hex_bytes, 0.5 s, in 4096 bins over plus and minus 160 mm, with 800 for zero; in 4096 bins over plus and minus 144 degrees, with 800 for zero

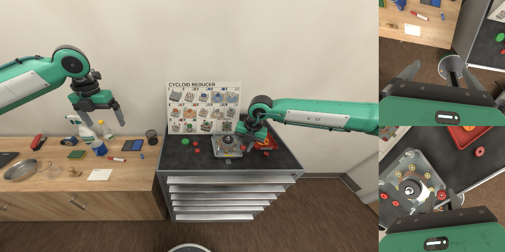R 245 443 377, -1 100 0, 91 1 -42, 36. L -310 294 366, 0 100 0, 100 0 1, 110. Base. Camera 530, 0 65 76, 100 0 0

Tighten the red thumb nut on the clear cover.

8057FD7F78017FF736E3F800800800800800800000800800800
